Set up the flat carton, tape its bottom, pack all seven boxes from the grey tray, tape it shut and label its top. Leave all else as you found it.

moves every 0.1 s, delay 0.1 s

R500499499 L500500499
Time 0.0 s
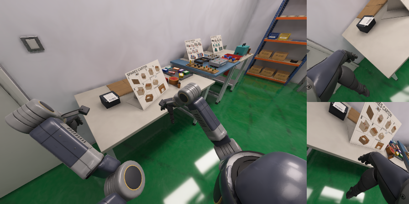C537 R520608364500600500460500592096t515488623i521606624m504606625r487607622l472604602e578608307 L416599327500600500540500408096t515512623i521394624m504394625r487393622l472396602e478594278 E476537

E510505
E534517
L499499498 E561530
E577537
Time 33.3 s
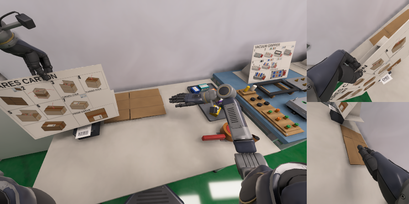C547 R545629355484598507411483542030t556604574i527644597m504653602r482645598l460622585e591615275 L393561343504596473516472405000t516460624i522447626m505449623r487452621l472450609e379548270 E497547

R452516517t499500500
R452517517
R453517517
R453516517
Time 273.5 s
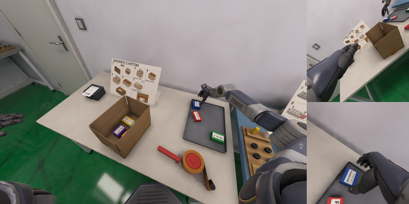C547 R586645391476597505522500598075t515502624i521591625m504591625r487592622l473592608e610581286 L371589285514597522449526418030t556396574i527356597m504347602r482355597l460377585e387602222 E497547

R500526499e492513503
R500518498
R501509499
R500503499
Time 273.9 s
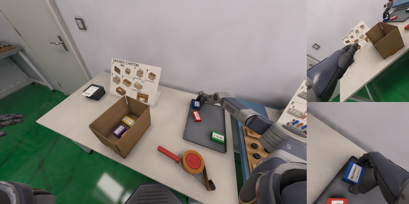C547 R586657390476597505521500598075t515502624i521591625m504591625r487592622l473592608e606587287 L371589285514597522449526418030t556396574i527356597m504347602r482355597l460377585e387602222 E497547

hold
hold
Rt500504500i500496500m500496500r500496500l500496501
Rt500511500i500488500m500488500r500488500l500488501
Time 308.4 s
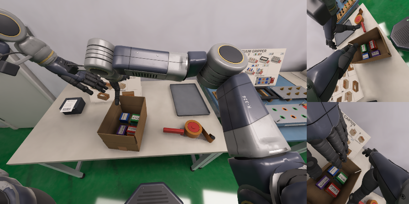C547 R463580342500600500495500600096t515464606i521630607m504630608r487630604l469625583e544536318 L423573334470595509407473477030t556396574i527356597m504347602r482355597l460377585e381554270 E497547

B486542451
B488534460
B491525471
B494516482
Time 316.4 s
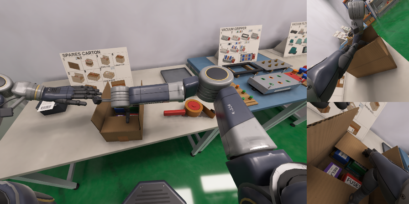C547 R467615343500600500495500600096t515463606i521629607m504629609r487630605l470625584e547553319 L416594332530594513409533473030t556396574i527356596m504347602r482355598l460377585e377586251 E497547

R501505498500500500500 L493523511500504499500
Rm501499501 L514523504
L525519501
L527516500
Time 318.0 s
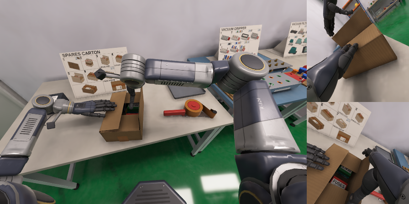C547 R477588344487599499495500600096t515464606i521629607m504631608r487630605l470625584e561542317 L428623337536593512410537478033t556396574i527354593m505344597r482353595l460377585e386600254 E497547

R534514503499500510500 L498506499i500507508m500511512r501503503
R518527501500500506500 Li499505506m500512513r501505505
R494526499 Li499507507m500512513r501505505
R475519498 Lm500512512r500501500
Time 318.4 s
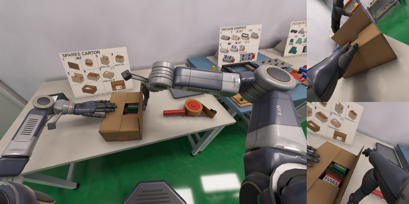C547 R487594346474597499495500600096t515464606i521629607m504631608r487630605l470625584e580549313 L427624337536593513410538478030t556396574i527356596m505346601r482356598l460377585e385601254 E497547

R466516498e467507512 Lr500500499
R465517497e467504510 Lr501500498
R468524497499499498500 L497507499i500506506r501500498
R474530497499499496500i504496504 Lr501500497
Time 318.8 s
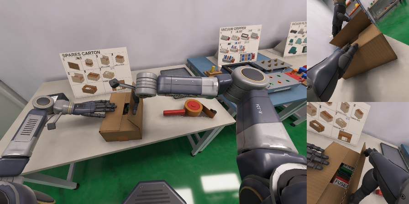C547 R474601345474597500496499600096t514463606i518633604m504631608r487630605l470625584e569552318 L427623337536592513410538478029t556396574i526357597m504347602r482356599l460377585e386601254 E497547

R484532498499499495500t501500501i504495505 Lm500510510
R493530498500499495500 L498505499r501499496
R498523499500499496500i502497502m500498501 L500500499r500498496
R499517499499500497500t500501500i499501499e494504501 L505496500i500506507r500499500
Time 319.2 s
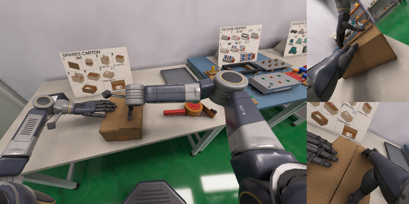C547 R469612345481598501495498600096t516463606i523628609m504633606r487631604l470625584e559557320 L428623337536593512410538478029t556396574i526357597m504347602r483355596l460377585e386601254 E497547

R500513499m500496503e496503501 L516496501499500501500i500506506r499499501
R500513499e499505501 L530499501499500498500i501503503m500508507
Ri499501499m500495504e500505500 L544503502499500496500i501502502m501504503r500501502
R501512499497499500500t501502502m501495505 L547508503500500496500m501502502
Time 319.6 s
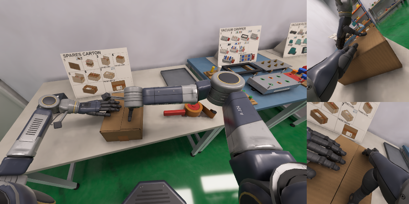C547 R469613346483598502496497600096t515463605i521629608m504633605r487631604l470625584e558557321 L437622338538592512411540477023t556396574i526363603m504354610r482354596l460377585e387602256 E497547

Rt501502503m501494506 L531514502500501497500i500494495m501501501
L513517501i500497497m501501501
Rm500493506 L504514500499500501500i499498498m501502502
R500513499t500503503m501493506 Li499502501m501502502
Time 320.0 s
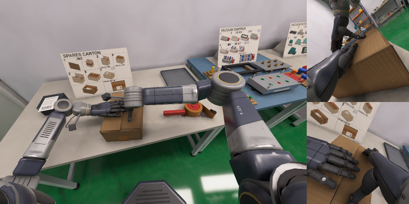C547 R469613346483598502495497600096t516463605i521630607m504633606r487631604l470625584e558557321 L448626339545589513414547478028t555396574i527358599m504349604r483355597l460377585e392608257 E497547

Rm501492507 Li500498497
Rt500503503 Li500498496m501502502
R500508499t500506506i500495504m501489508r500495505l502495506
R501490499497500498500t500513511i500488510m500485512r500488510l502489511 Lt501501501i500498496m502502502
R506471499497501496500i500488510r500488510l502489511e500482499 Li500499497
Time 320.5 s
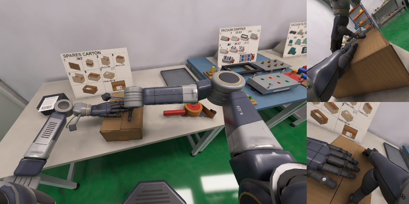C547 R469613346483598502495497600096t515463606i521629608m504633607r487630605l470624585e558557321 L448626339545588512414547477029t555395574i527357597m504348603r483355597l460377585e392609256 E497547

R520465500498501492500t500510507i500488509m500486509r500487509l501489509e508474497 Li500499497m501502503e497498501
R535470501499500490500t500506503i500487508m500487507r500488508l500490508e518475495 Lt499501502i500499497
R544479502500499492500t500504502i500487507m500488506r500487506l500489507e530482493 Li500500497
R548486504t500504502i500486505m500488504r500488504l500490506e540490490 Li499502500m500502503
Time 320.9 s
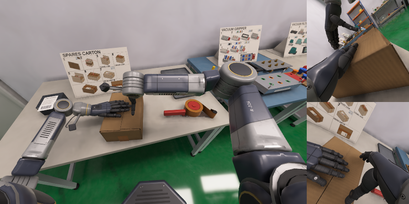C547 R477600345493600500496500600096t515477617i521613620m504613621r487614618l472609599e561547319 L448625338544589512414546477030t556396574i527356597m505346602r483355597l460377585e392608256 E497547

R551493505500500501500t500505503i500488503m500489502r500488501l500492505e550499486 Li500500497m500502502r499501501
R552498505499499504500t500507504i500492501m500489501r500487500l500496502e558506480 Li500499496m500502502
R552500506499499506500t500508504i500488500m500487500r500488500l500498501e559510474 Lm500503503
R552501506499499507500t500511504i500488500m500488500r500487500l500499501e557513468 Li500501503r499501502
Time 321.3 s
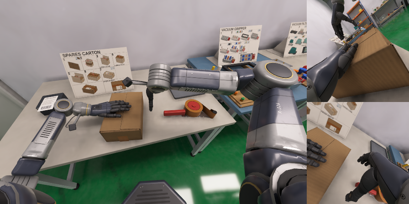C547 R499597347493600500495500600096t515483621i521597625m504598625r488597621l472598605e583546312 L448626338544589512414546477031t556396574i527356593m505346601r483355596l460377585e392607255 E497547

R552500506500499507500t500511502i500489500m500488500r500487500e553514463
R551502506500500507500t500509501i500488500m500488500r500488500 Lm499504504
R548510506499500507500t500511500i500490500m500490500r500495500l501493503 Li500502503r499500500
R543520505499499506500t500512500i500495500m500495500r500496500l501492503e533526462 Li500501502r500501501
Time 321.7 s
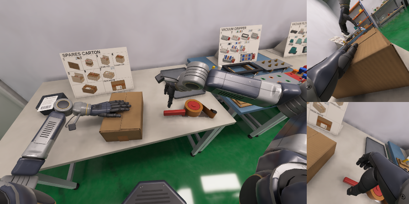C547 R521597350483599499494500600071t515496624i521583626m504583625r488581621l472597606e606552296 L448625338544589512414546477030t555396574i527356595m505346601r482354597l460377585e391607256 E497547

R531533504500499506500t500512500i500498500m500497500l500491503e523529468 Lt500500501
R519539503500499506500t500512500l500489501 Li500501502r500501500
R508526502t500501500i500498500l500490500 Lr500501501
R503509501t500513499i500492499m500496499 Lt500501501m500504504r501502502
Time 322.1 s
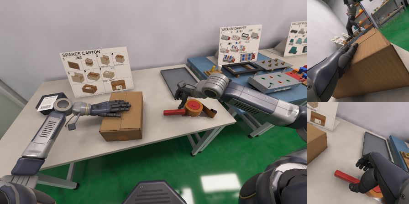C547 R534609352473596498492500600051t515511624i521577625m504577625r488577621l473586610e616565283 L448625338544589512414546477030t556396574i526356596m504346601r481354597l460377585e391607256 E497547

Rt500504500i501500500m499500500l500499500
Rt500504500i500502500m500501500l500499500 Lt499501501m500504505
Li500501501m500505505r501502502
Lt499500501m499504505
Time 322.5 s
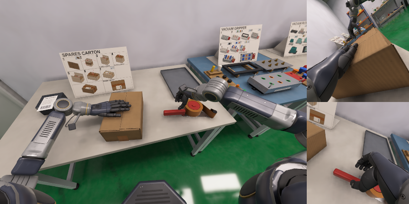C547 R535611352473596498492500600043t515517624i521575625m504576625r488577621l473580609e616567282 L448625338544589512414546478030t555396574i527356596m505347602r482355597l460377585e391607256 E497547

R499500499 L501507499
Lr500502502
R499500500 Lt500500501r500502503
Lt501501501i500501502
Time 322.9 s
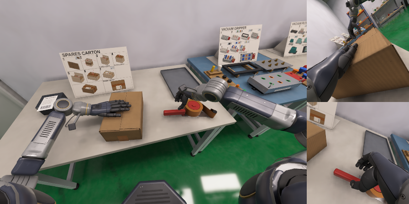C547 R534611352473596498492500600044t515517624i521576625m504576625r488577621l473579609e616567282 L448625338544589512414546477030t554396574i527356596m504347602r482355597l460377585e391607256 E497547

hold
Lt501501501i500501501m500504504r501502502
R499510500 Lt500500501i500504504r501501501
R497527500 Li500502501
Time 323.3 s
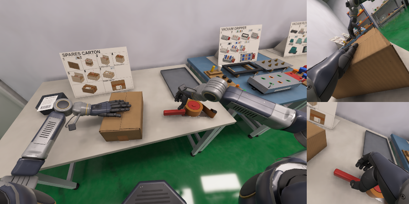C547 R534611352473596498492500600044t515517624i521576625m504576625r488577621l473579609e616567282 L448625338544589512414546477030t556396574i527356597m504347602r482355598l460377585e391607256 E497547

R496535500e496519500 Li500501500r501501501
R498534500e497517498 Lt499500501
R500527500 Li500501499m500503503
R501520500 Li500501499
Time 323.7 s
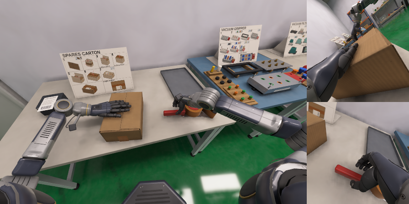C547 R533625352473596498492500600044t515517624i521576625m504576625r488577621l473579609e615575282 L448626338545589512414546478029t556396574i527357598m504347603r483356598l460377585e391608255 E497547

R501511500 Lt501501501i501501499m500502503
R500505500 Li501501498
hold
Lt501501501i500502500m500503503r500501501
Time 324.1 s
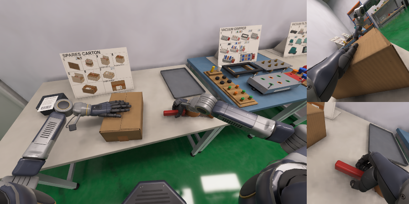C547 R533631352473596498492500600044t515517624i521576625m504576625r488577621l473579609e614578281 L448626338545589512414546477030t556396574i527356597m504347602r483355598l460377585e391608255 E497547

Rt500501500i500499500l500499500 Li500498496
Rt500505500i500495500m500495500r500495500l500495500 Li500499499
Lm500503503
Rt500504500i500495500m500495500r500495500l500495500 Li500499501
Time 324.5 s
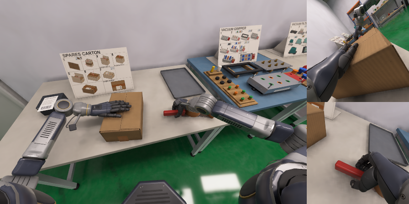C547 R533631352473596498492500600042t515518624i521575625m504576625r488576621l473577609e614578281 L448626338544589512414546477030t556396574i527356594m505346602r483355597l460377585e391608256 E497547

Rt500504500i500495500m500495500r500495500l500495500 Li500500501
Rt500504500i500495500m500495500r500496500l500495500 Li500501503
Rt500504500i500495500m500495500r500495500l500495500
Rt500504500i500495500m500495500r500496500l500495500
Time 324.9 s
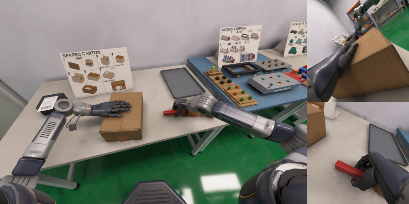C547 R533631352473596498492500600029t515524624i521568625m504568625r488569621l473570609e614578281 L448626338544589512414546477031t556396574i527356595m505346602r483355597l460377585e391608256 E497547

Rt499504500i500495500m500495500r500496500l500495500 Lt500501501
Rt499505500i500495500m500495500r500495500l500495500 Li499501501m499503504
Rt500505500i500495500m500495500l500495500 Lr499501502
Rt500502500i500499500m499500500r500493500l500495500
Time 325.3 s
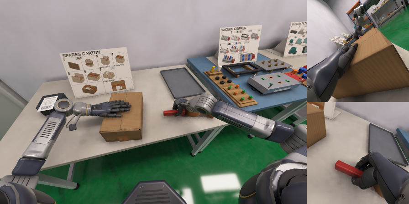C547 R533631352473596498492500600020t515528625i521562626m504563625r488564621l473564609e614578281 L448626338544589512414546477030t555396574i527356596m505346602r483355597l460377585e391607256 E497547

Rt501514495i500493497m500497498 Lt500501501m499503503
Rt503526490i500487495m500494497r500497499l500499500 Li499501501m499502502r500504504
Rt504533486i499484494m501492497r501495498l500498499 Lt501501501r500505505
R494490499499501505500 Lt503501501m499504503r500504504
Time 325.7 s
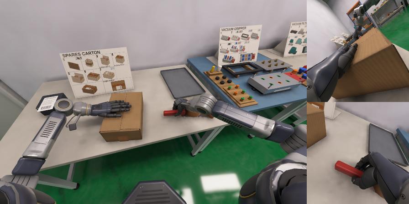C547 R533631352473596498492500600017t515529624i521561625m504561625r487561622l473561609e614578281 L448626338544589512414546477030t554396574i527356596m504346602r482355598l460377585e391607256 E497547

R483475498499501513500t503532487i499483494m501492497 Li499502501r500501501
R482466498499500518500i500482493e502501495 Lt501501501
R489464499499500518500t501530488m500491496e505499491 Lt500501501i500502502m500504505
R498465501499501518500i499480492l501499500e507501486 Lm500504504
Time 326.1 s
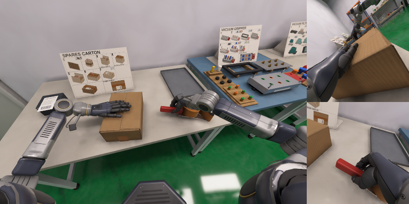C547 R527622351458591497493500600016t517531624i521563626m504562625r488560622l472560609e614579280 L448626338544589512414546478030t556396574i526357596m504347601r482355597l460377585e391608256 E497547

R504466501499501518500e507505482 Lm500504505
R510468501499501518500e506509480 Lt500501501i500502503
R514469502500501518500e505513478 Lt500500501r500502502
R518471502500501518500e502518478 Lt502501501
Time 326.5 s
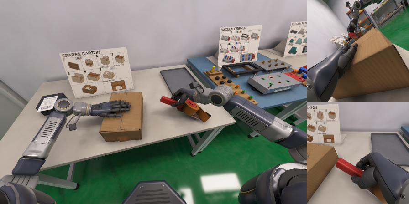C547 R527607352435576495494501600016t517531624i521563626m504561625r488560622l473560609e617581272 L448626338544589512414546478030t555396574i527356596m504347602r482355597l460377585e391607256 E497547

R521473502499500518500t499529488e499521480 Lt500501501
R523476502499500518500e496522482 Lt501501501m500503504r501502502
R524478502499501518500e494522484 Lt501501501
R525479501499501518500e492522486 Lt501501501
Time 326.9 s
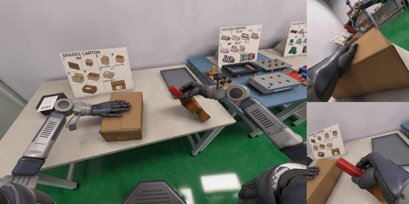C547 R536595353417555495494500600016t517531624i521563626m504561625r488560622l473560609e617589263 L448626338544589512414546477030t555396574i527356597m504347602r482355597l460377585e391607256 E497547

R527481501499500518500e491521489 Lt501501501
R528483501500500518500t498529488r500495498e490520491
R529485502500500518500e490518494
R530485504499500518500e491514499 Lm500503503
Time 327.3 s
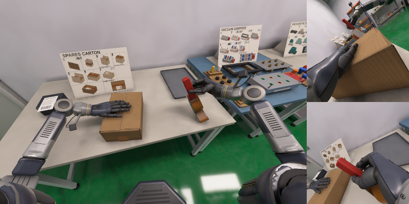C547 R547586354405530496495500600016t517531624i521562626m504561625r488560622l473560609e613599258 L448626338544589512414546477030t555396574i527356597m504347602r482355597l460377585e391608256 E497547

R531484508499501518500e493510504
R531482515499501517500e494504512
R531480522499500517500e495498522
R529479530500500517500e495493530
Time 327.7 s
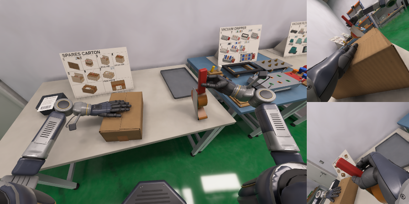C547 R561578358400503497497500600016t516531624i521562626m504561625r487560622l473560609e610603260 L448625338544589512414546477030t555396574i527357597m504347602r482355597l460377585e391607256 E497547

R527480535500500516500e495490535
R518483535500500514500t498529488l499500500e490492536
R505486532500500511500e485496534
R484490525501501507500e484501525
